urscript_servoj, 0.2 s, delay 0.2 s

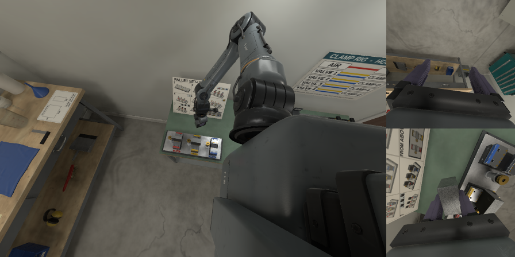R joints 6 86 -65 118 -36 -29 76, 183 -427 186, 0 -2 -100, -51 86 -2, 40. L joints -20 -6 22 130 21 -84 -38, 336 423 305, 36 22 -91, -14 97 18, 94. Torso joints 741. Base. Head -80 69. Camera 169 -55 998, 6 -36 -93, -98 -17 0
servoj([0.1069, 1.4995, -1.1375, 2.0660, -0.6221, -0.5103, 1.3213]) # right
rq_move(147) # right
servoj([-0.3456, -0.1134, 0.3833, 2.2688, 0.3689, -1.4721, -0.6640]) # left
rq_move(0) # left
set_torso([0.741])
set_base([0.000, 0.000, 0.0000])
set_head([-1.3971, 1.2003])

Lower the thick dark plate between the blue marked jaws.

servoj([-0.0052, 1.5280, -1.2202, 2.3090, -0.4877, -0.7711, 1.6564]) # right
rq_move(174) # right
servoj([-0.3472, -0.1123, 0.3802, 2.2675, 0.3697, -1.4693, -0.6613]) # left
set_base([0.000, 0.000, -0.0002])
